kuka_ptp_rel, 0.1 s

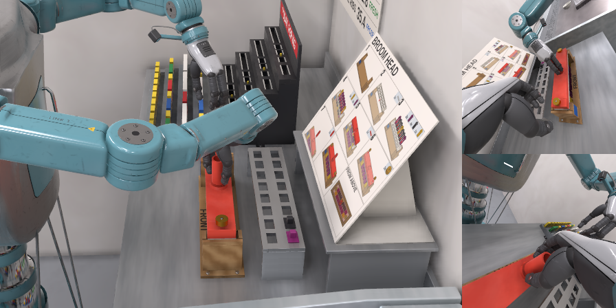R joints 85 13 -83 58 115 -78 -78, 508 -15 135, 0 0 -100, -48 88 1, 34, tips 16 22 125, 23 71 125, 6 71 125. L joints 88 58 -77 111 86 -59 1, 487 186 213, 0 0 -100, -62 79 0, 40, tips 15 -19 124, 24 -74 125, 6 -74 125. Torso joints 322. Base. Camera 461 -1185 899, 5 85 -52, 100 -5 2

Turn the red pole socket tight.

R: PTP_REL {A1 0.00, A2 -0.03, A3 0.00, A4 -0.05, A5 0.00, A6 -0.01, A7 -0.01}
R: GRIP(30.5)
R: SET_thumb({thumb_x -1.1, thumb_y 4.1, thumb_z 0.1})
R: SET_index({index_x 0.0, index_y -1.7, index_z 0.0})
R: SET_middle({middle_x 0.0, middle_y -2.7, middle_z -0.5})
